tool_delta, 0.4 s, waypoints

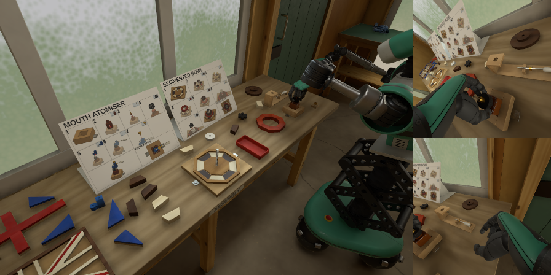R 649 660 1431, -40 76 -51, -79 0 61, 16, tips 15 26 125, 15 69 126, 6 44 74, -10 40 66, -21 39 60. L 513 697 1216, 0 100 -1, 100 1 6, 32, tips 16 -22 125, 24 -69 126, 6 -69 126, -10 -40 66, -21 -39 60. Base. Camera 789, 1 63 78, 100 -1 0

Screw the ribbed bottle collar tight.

R500500499500500500499t500500500i500500500m500499500r500500500l499500499 L500500500500500584482t501477493i498510497m500510495r500500497l500500498 B500500500
